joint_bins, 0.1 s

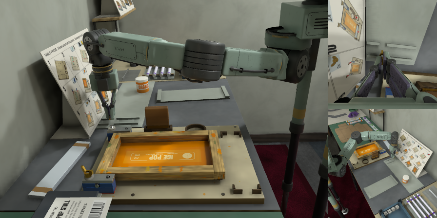R joints -46 104 90 82 76 92 47, 803 39 50, 0 0 -100, -99 -11 0, 3. Torso joints 586. Base. Camera 529 888 454, 9 -90 -42, -100 -7 -7

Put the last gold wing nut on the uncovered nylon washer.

124 131 129 129 125 127 98 0 128 128 128 128
